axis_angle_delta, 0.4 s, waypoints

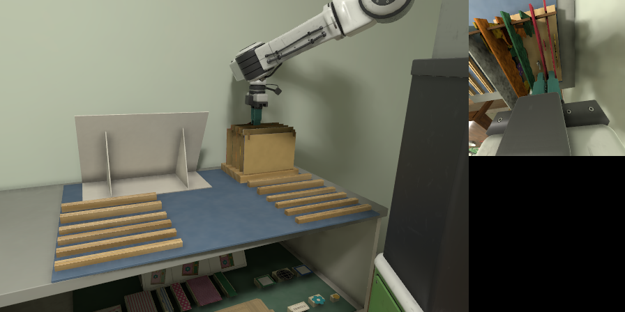R 841 265 201, 0 0 -100, 89 45 0, 9. Base. Camera -505 316 427, 96 2 -26, 3 -100 3

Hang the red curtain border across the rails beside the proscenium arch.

position: 0.0 0.0 0.0; gripper: 0.8
